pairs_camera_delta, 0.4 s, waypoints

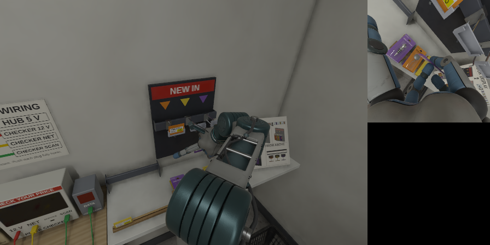R 82 108 678, -22 40 89, 92 -23 33, 128, tips 0 -126 136, 16 0 161, 0 21 125, 4 0 147. Base. Camera 728, 0 -87 -50

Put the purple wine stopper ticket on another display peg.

position x=+67 y=-73 z=+8 rotation rx=+1.4 ry=-0.2 rz=+0.3 grip=-1 thumb thumb_x=+0 thumb_y=+1 thumb_z=+0 index index_x=-9 index_y=+0 index_z=-4 middle middle_x=+0 middle_y=+0 middle_z=+0 ring ring_x=+2 ring_y=+0 ring_z=-2 | base forward=+0 left=+0 turn_left=+0.0
